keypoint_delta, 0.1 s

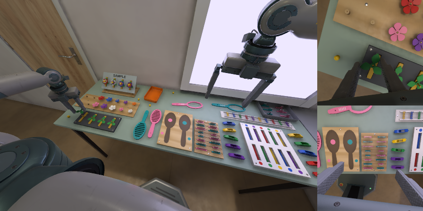R 269 297 306, 0 100 0, 93 0 -36, 128. L -526 537 449, 0 100 0, 96 0 29, 49. Base. Camera 592, 0 74 67, 100 0 0

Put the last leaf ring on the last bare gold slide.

R500500500500499500500500500 L501502493497501499505501502 B500500500
